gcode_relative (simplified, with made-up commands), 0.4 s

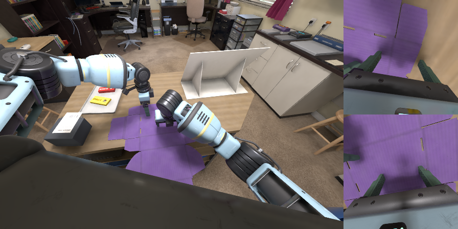R 486 104 19, 25 11 -96, 35 -94 -2, 91. L 565 241 25, -5 -2 -100, 93 36 -5, 100. Base. Head 12 51. Camera 160 15 504, 62 13 -78, 21 -98 0

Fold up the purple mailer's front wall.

T1 G91 G1 X0.0 Y0.1 Z-14.1
T2 G91 G1 X0.0 Y0.4 Z-11.3
